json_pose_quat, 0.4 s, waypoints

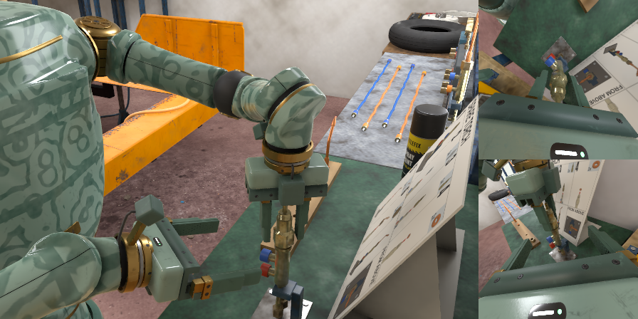R 496 -22 208, 55 79 -26, 82 -57 0, 110. L 538 76 184, -1 0 -100, 83 55 -1, 40. Base. Camera 719 -433 602, -39 79 -48, 90 44 -1
{"right": {"position": [0.496, -0.022, 0.208], "rotation": [0.280, -0.704, -0.368, -0.540], "gripper": 0.110}, "left": {"position": [0.538, 0.076, 0.184], "rotation": [0.002, -0.474, -0.880, 0.003], "gripper": 0.040}, "base": [0.000, 0.000, 0.000]}

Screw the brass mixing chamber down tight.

{"right": {"rotation": [0.280, -0.704, -0.366, -0.540]}, "left": {"position": [0.539, 0.073, 0.187], "rotation": [0.007, -0.363, -0.932, 0.005]}, "base": [0.000, 0.000, -0.001]}
